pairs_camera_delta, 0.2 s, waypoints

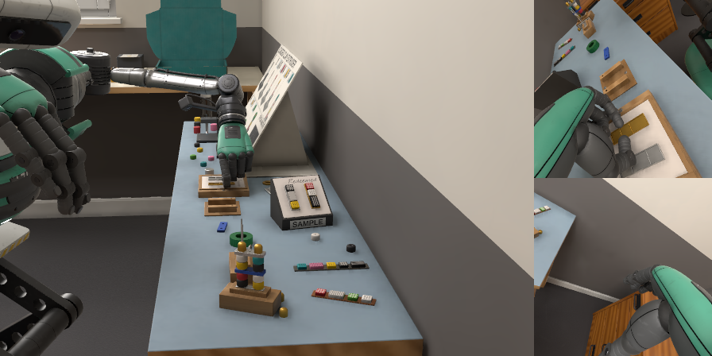R -233 12 618, 0 96 30, 98 5 -17, 96, tips 15 -12 123, 21 106 124, 4 106 125, -13 107 122, -28 104 102. L -87 20 1424, -2 95 30, -11 -30 95, 5, tips 18 -33 105, 18 -60 106, 7 -45 63, -10 -42 56, -22 -41 51. Base. Camera 1249, 0 -96 -30

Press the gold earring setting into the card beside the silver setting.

R: position x=+2 y=+0 z=+1 rotation rx=-0.1 ry=+0.0 rz=+0.1 | L: position x=+0 y=+14 z=+4 rotation rx=+0.2 ry=+0.1 rz=+0.4 grip=-5 thumb thumb_x=+0 thumb_y=-6 thumb_z=-2 index index_x=+1 index_y=+7 index_z=-2 middle middle_x=+0 middle_y=+0 middle_z=+0 ring ring_x=+0 ring_y=+0 ring_z=+0 little little_x=+0 little_y=+0 little_z=+0 | base forward=+0 left=+0 turn_left=+0.0
